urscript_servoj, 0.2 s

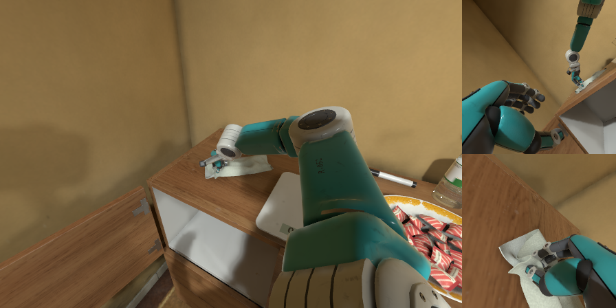R joints -46 101 28 77 72 -34 49, 362 -459 818, 3 -2 -100, 81 -59 4, 0, tips 11 29 80, 15 37 82, 2 37 81, -8 34 80, -18 36 72. L joints 52 56 -77 118 7 19 58, 290 -9 860, 8 -82 -56, -26 52 -81, 34, tips 10 -9 82, 14 -53 83, 2 -53 83, -8 -54 80, -18 -55 72. Torso joints 269. Head -60 33. Camera 98 -79 1178, 42 -73 -55, -87 -50 0
servoj([-0.8053, 1.7595, 0.4813, 1.3412, 1.2555, -0.5960, 0.8478]) # right
rq_move(255) # right
set_thumb([0.011, 0.029, 0.080]) # right
set_index([0.015, 0.037, 0.082]) # right
set_middle([0.002, 0.037, 0.081]) # right
set_ring([-0.008, 0.034, 0.080]) # right
set_little([-0.018, 0.036, 0.072]) # right
servoj([0.9126, 0.9703, -1.3487, 2.0594, 0.1239, 0.3312, 1.0114]) # left
rq_move(117) # left
set_thumb([0.010, -0.009, 0.082]) # left
set_index([0.014, -0.053, 0.083]) # left
set_middle([0.002, -0.053, 0.083]) # left
set_ring([-0.008, -0.054, 0.080]) # left
set_little([-0.018, -0.055, 0.072]) # left
set_torso([0.269])
set_head([-1.0464, 0.5762])

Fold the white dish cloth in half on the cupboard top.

servoj([-0.7953, 1.7818, 0.4828, 1.3654, 1.2006, -0.6379, 0.9480]) # right
rq_move(253) # right
set_thumb([0.012, 0.039, 0.075]) # right
set_index([0.013, 0.030, 0.079]) # right
set_middle([0.003, 0.036, 0.080]) # right
rq_move(116) # left
set_ring([-0.008, -0.053, 0.080]) # left
